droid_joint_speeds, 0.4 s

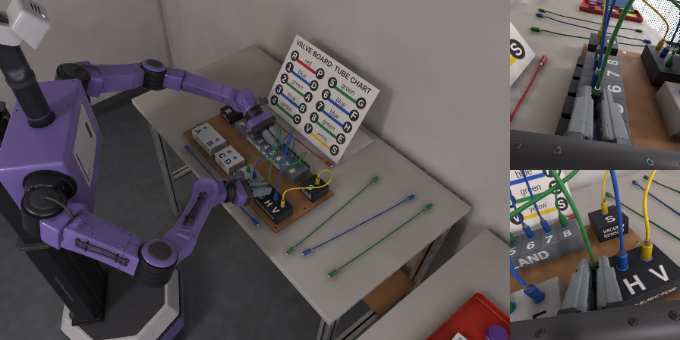R joints 72 31 78 97 -23 62 81, 631 -36 892, 90 24 -36, 26 -97 1, 12. L joints 63 37 101 53 144 48 -108, 702 163 888, 48 -82 -33, -87 -50 -2, 12. Torso joints 754. Base. Camera 494 -939 2045, 7 65 -76, 99 -13 -2

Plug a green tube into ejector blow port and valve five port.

[0.05, 0.03, 0.00, 0.08, 0.05, 0.04, -0.05, 1.00, 0.05, 0.07, -0.02, 0.12, -0.02, -0.04, 0.09, 1.00, -0.001, 0.000, 0.000, 0.000]
